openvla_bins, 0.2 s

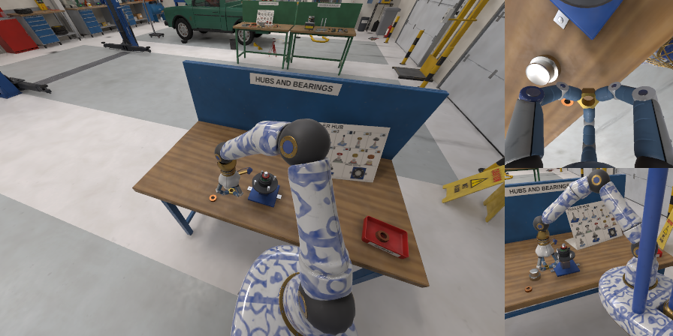R -95 112 779, 0 66 75, -15 74 -65, 21, tips 0 -19 131, 16 9 131, -16 10 132. Base. Camera 760, 0 -67 -75

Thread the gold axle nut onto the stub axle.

146 103 110 127 125 125 12 128 128 128 128 128 128 128 128 128 128 128 128
